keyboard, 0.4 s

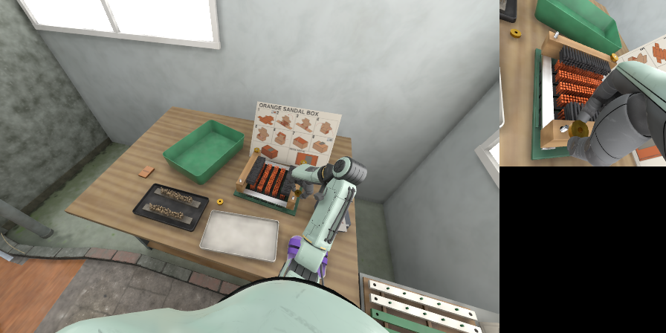R 193 666 464, -1 100 1, -61 -1 79, 11, tips 19 35 148, 21 76 149, 8 53 76, -13 51 67. Base. Head 28 48. Camera 813, 0 74 67, 100 0 0

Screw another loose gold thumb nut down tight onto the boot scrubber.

> d2 f1 s1 x11
